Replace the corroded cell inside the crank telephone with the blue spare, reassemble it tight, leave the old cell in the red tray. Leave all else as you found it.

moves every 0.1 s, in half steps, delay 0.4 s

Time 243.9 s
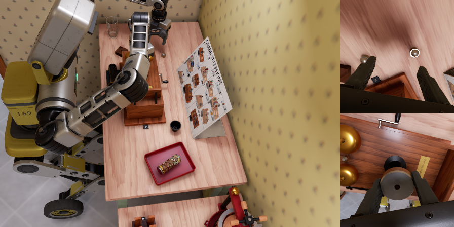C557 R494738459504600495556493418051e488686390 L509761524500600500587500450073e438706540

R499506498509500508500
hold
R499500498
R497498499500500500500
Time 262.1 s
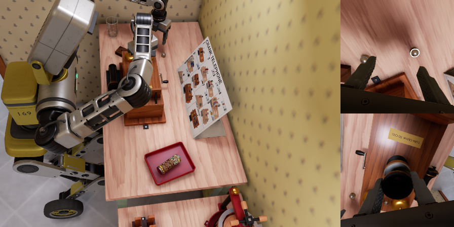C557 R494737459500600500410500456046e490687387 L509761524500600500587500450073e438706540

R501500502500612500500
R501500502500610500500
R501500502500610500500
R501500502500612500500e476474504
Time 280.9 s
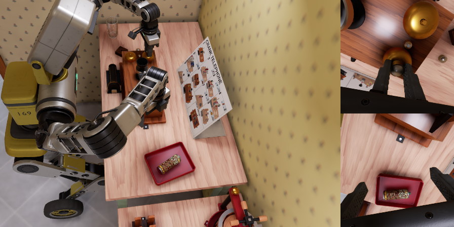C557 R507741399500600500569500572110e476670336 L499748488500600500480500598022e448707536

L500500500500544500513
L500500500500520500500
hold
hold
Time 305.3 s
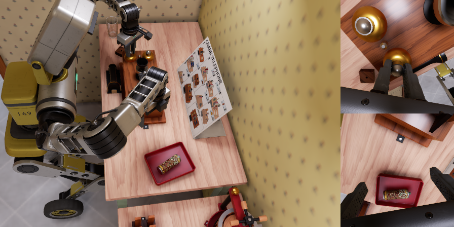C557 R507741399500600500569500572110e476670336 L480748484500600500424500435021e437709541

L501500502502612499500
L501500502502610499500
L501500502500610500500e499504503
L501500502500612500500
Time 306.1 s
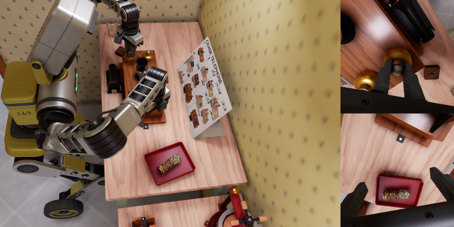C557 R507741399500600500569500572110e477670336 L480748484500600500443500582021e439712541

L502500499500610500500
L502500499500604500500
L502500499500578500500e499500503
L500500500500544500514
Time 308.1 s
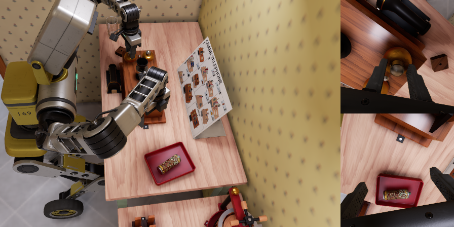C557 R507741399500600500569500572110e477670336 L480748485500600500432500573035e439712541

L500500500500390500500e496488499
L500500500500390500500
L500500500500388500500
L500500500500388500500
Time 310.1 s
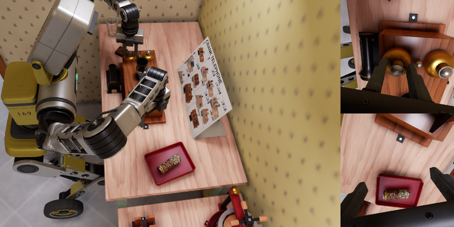C557 R507741399500600500569500572110e477670336 L480748485500600500598500519035e435704541

hold
hold
L500500500500548500500
L500500500500594500500e501504502
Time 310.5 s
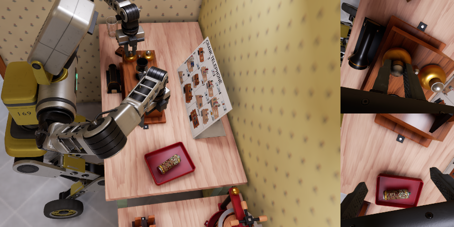C557 R507741399500600500569500572110e477670336 L480748485500600500592500539022e435704541

L500500500500610500500
L500500500500610500500
L500500500500612500500
L500500500500612500500e501506502
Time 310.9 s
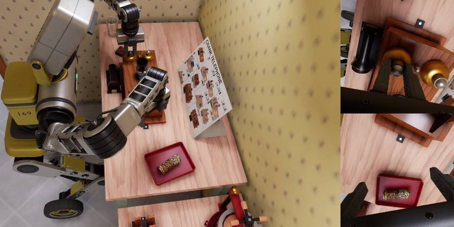C557 R507741399500600500569500572110e477670336 L480748485500600500600500507022e436704541

L500500500500612500500
L500500500500612500500
L500500500500612500500e501506502
L500500500500610500500
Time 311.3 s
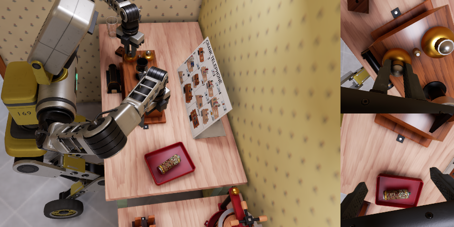C557 R507741399500600500569500572110e477670336 L480748485500600500572500431022e436706541

L500500500500610500500
L500500500500612500500e501506502
L500500500500612500500
L500500500500612500500
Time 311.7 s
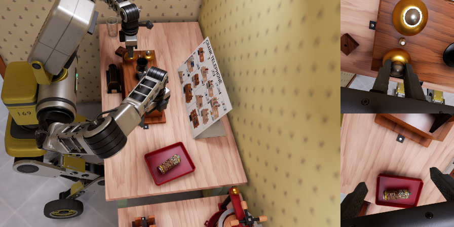C557 R507741399500600500569500572110e477670336 L480748485500600500497500400022e437708541

L501500502500612500500
L501500502500612500500e500502500
L501500502500610500500
L501500502500610500500
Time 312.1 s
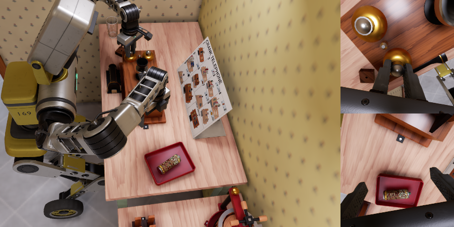C557 R507741399500600500569500572110e477670336 L480748484500600500424500435022e438709541

L501500502500612500500
L501500502500612500500e502504499
L501500502500612500500
L501500502500612500500
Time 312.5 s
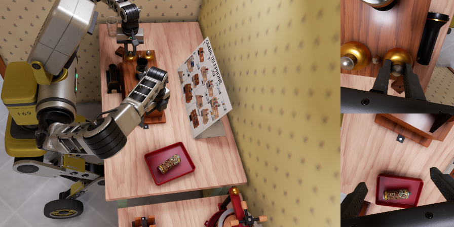C557 R507741399500600500569500572110e477670336 L480748484500600500401500512022e438711541

L501500502500610500500
L501500502500610500500e502502499
L501500502500612500500
L501500502500612500500
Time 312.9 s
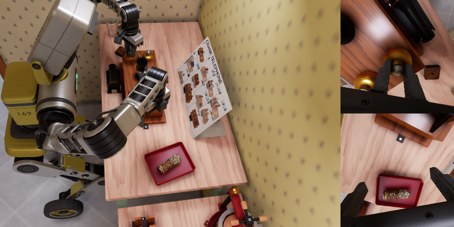C557 R507741399500600500569500572110e477671336 L480749484500600500443500582022e439712541

L501500502500612500500
L500498500500606500500
L500498500500576500500e500498500
L500498500500544500512
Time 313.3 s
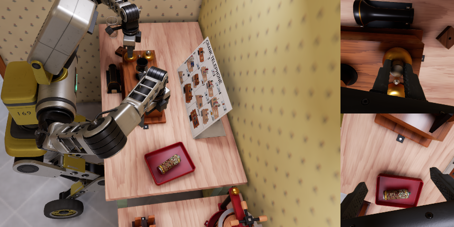C557 R507741399500600500569500572110e477670336 L480749485500600500522500598022e439714541

L500498500500520500500
hold
hold
L500502500500492500500
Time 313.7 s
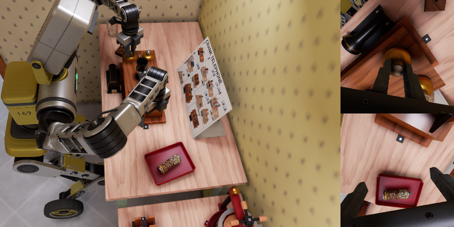C557 R507741399500600500569500572110e477670336 L480749485500600500572500570024e440714541

L500502500500454500500
L500500500500412500500
L500500500500392500500
L500500500500388500500
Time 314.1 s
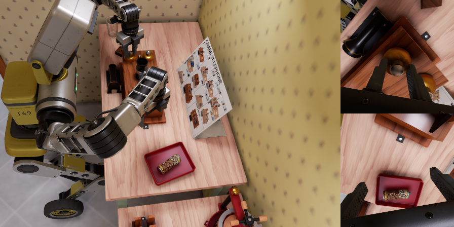C557 R507741399500600500569500572110e477670336 L480748485500600500572500569034e440714541

L500500500500388500500e496488499
L500500500500390500500
L500500500500390500500
L500500500500388500500
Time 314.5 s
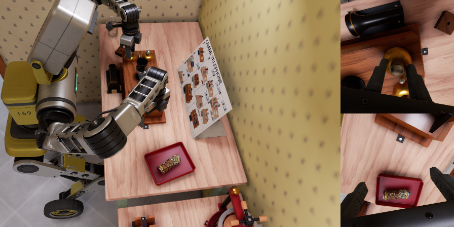C557 R507741399500600500569500572110e477670336 L480749485500600500508500600034e440714541

L500500500500388500500e496488499
L500500500500388500500
L500500500500388500500
L500500500500388500500
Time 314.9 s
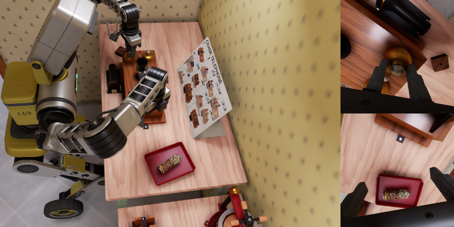C557 R507741399500600500569500572110e477670336 L480749485500600500432500573034e439712541

L500500500500390500500
L500500500500390500500e496488499
L500500500500388500500
L500498500500388500500
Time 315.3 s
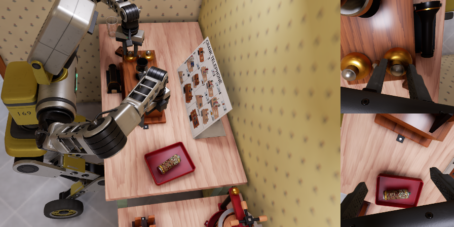C557 R507741399500600500569500572110e477670336 L480749485500600500400500498034e438710541

L500500500500388500500
L500500500500388500500
L500500500500390500500e496488499
L500500500498390501500
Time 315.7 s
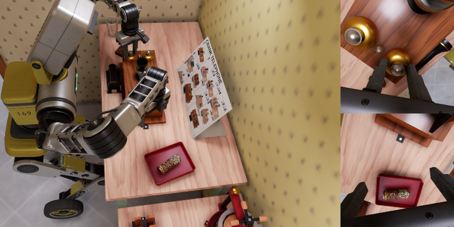C557 R507741399500600500569500572110e477670336 L480748485500600500434500425034e437709541

L500500500500388500500
L500500500500388500500
L500500500500390500500
L500500500500388500500e496490499
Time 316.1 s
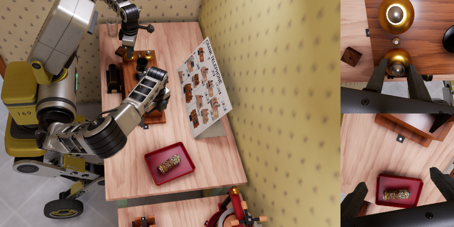C557 R507741399500600500569500572110e477670336 L480748485500600500511500401034e437707541

L500500500500388500500
L500500500500388500500
L500500500500390500500
L500500500500394500500e494488500
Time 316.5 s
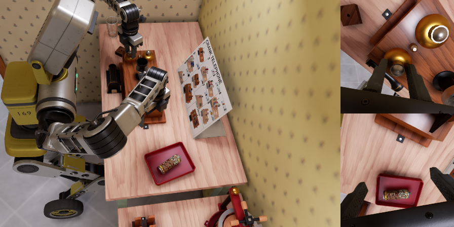C557 R507741399500600500569500572110e477670336 L480749485500600500581500441034e436706541

L500500500500424500500
L500500500499456498466
L500500500500480500500
L500500500500492500500
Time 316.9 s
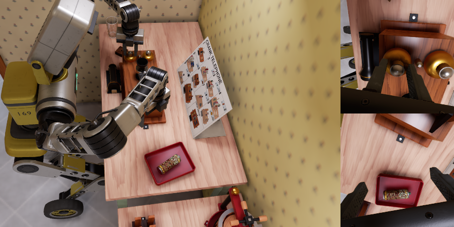C557 R507741399500600500569500572110e477670336 L480749485500600500598500519034e436704541

hold
hold
hold
hold
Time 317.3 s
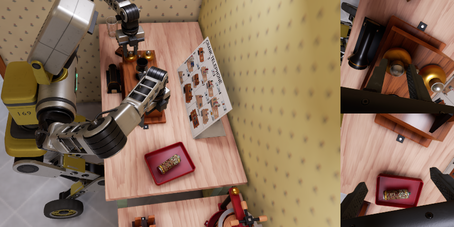C557 R507741399500600500569500572110e477670336 L480748485500600500592500539034e435703541

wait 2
L500500500500546500500
L500500500500592500500
L500500500500608500500
L500500500500610500500e502502499
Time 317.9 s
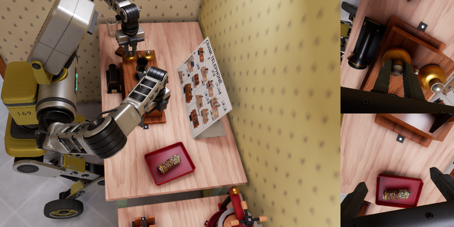C557 R507741399500600500569500572110e477670336 L480749485500600500592500540021e435703541

L500500500500610500500
L500500500500610500500
L500500500500610500500
L500500500500610500500
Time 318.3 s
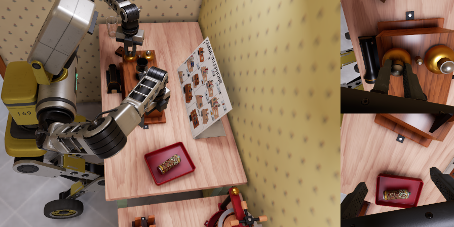C557 R507741399500600500569500572110e477670336 L480749485500600500594500467021e436705541

L500500500500610500500e502502499
L500500500500608500500
L500500500500608500500
L500500500500610500500
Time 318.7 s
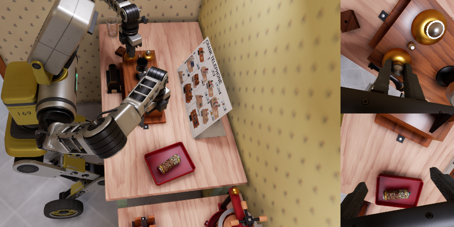C557 R507741399500600500569500572110e477670336 L480749485500600500540500408021e437707541

L500500500500610500500
L500500500500610500500e502502499
L500500500500610500500
L501500502500610500500
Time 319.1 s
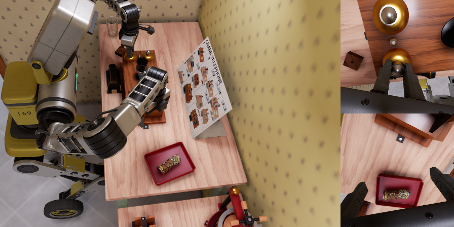C557 R507741399500600500569500572110e477670336 L480749485500600500461500408021e437708541

L501500502500610500500
L501500502500610500500e500502500
L501500502500610500500
L501500502500608500500
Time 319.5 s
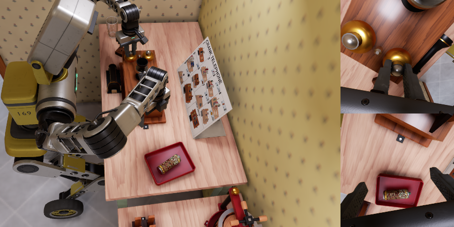C557 R507741399500600500569500572110e477670336 L480749484500600500406500466021e438710541

L501500502500608500500
L501500502500610500500
L501500502500610500500e502504499
L501500502500610500500
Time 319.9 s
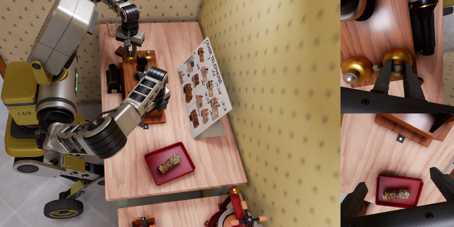C557 R507741399500600500569500572110e477670336 L480749484500600500411500546021e438711541

L501500502500610500500
L501500502500610500500
L501500502500610500500e500502500
L500500500500606500500
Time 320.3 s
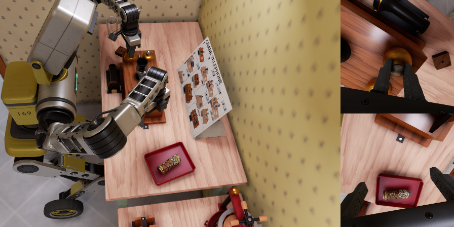C557 R507741399500600500569500572110e477670336 L480749485500600500473500596021e439713541

L500500500500578500500
L500500500500548500500
L501500502500524500500
hold
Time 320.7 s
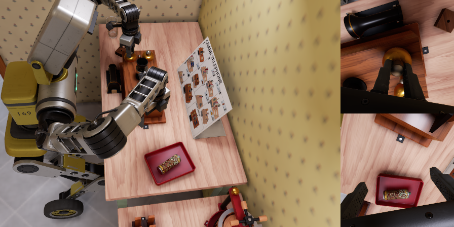C557 R507741399500600500569500572110e477670336 L480749485500600500548500587022e439714541

L501500502500504500500
hold
L500500500500502500512
hold
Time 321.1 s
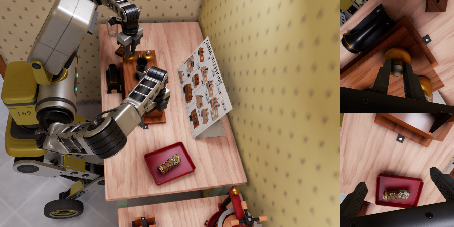C557 R507741399500600500569500572110e477670336 L480749485500600500566500575022e440714541

hold
hold
L500496500
L500478500
L500460500500500500540
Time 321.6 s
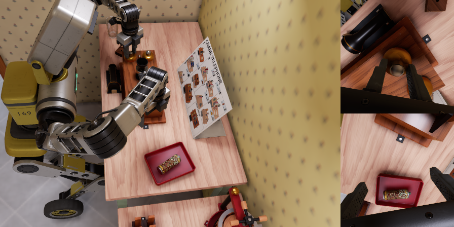C557 R507741399500600500569500572110e477670336 L480749485500600500567500575034e440714541

L495448497500494500540
L486444494500486500540
L464444486500474500540
L445446478500466500534e492466496
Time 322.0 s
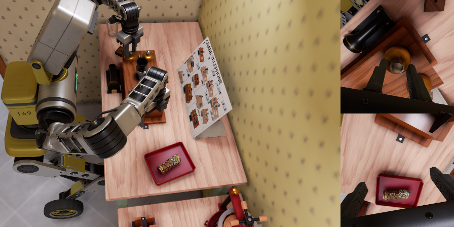C557 R507741399500600500569500572110e477670336 L480744485500600500567500575036e440713541

L434450473500464500500e488460495
L434458473501466502500
L447470479501474502500
L462480485501482502500
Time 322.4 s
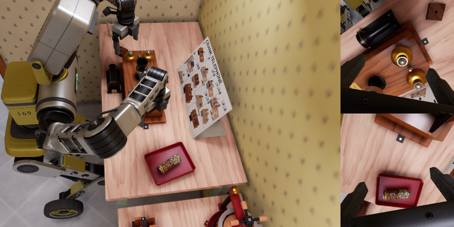C557 R507741399500600500569500572110e477670336 L473732482501600500553500585110e440707539

L480490492
L493498498500498500500
hold
hold
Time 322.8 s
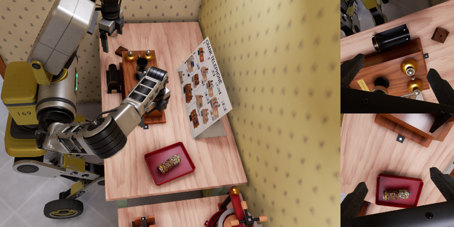C557 R507741399500600500569500572110e477670336 L461725477500600500534500594110e439701538

hold
hold
hold
hold
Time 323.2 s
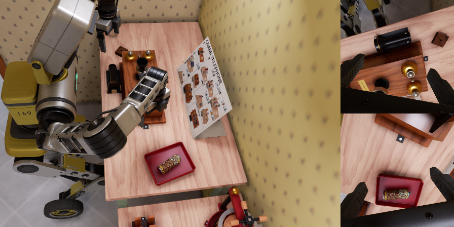C557 R507741399500600500569500572110e477670336 L460725477500600500534500594110e439700538

hold
hold
hold
hold
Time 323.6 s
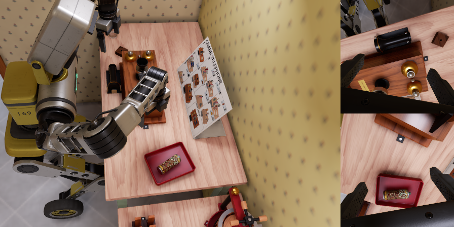C557 R507741399500600500569500572110e477670336 L460725477500600500534500594110e439700538

hold
hold
hold
hold
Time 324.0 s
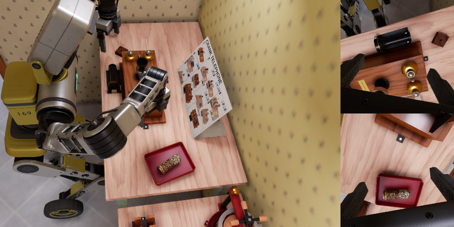C557 R507741399500600500569500572110e477670336 L460725477500600500534500594110e439700538

done
